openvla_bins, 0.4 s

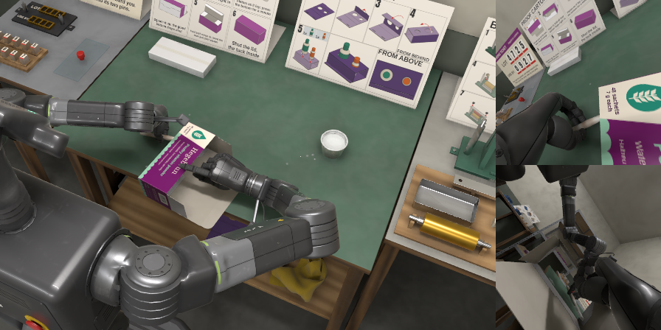R -119 21 1376, -67 -10 73, -61 -48 -63, 0, tips 32 78 95, 28 109 122, 5 40 64, -10 38 59, -22 37 54. L -240 -83 1478, -1 59 81, -5 81 -59, 8, tips 14 -35 124, 24 -58 125, 6 -59 125, -10 -42 56, -22 -42 51. Base. Camera 1976, 1 -59 -81

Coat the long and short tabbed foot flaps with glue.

128 128 128 128 128 128 0 128 128 128 129 129 127 128 128 128 128 128 128 128 128 128 131 130 127 128 128 128 0 128 128 128 128 128 128 128 128 128 128 128 128 128 128 128 128 128 128
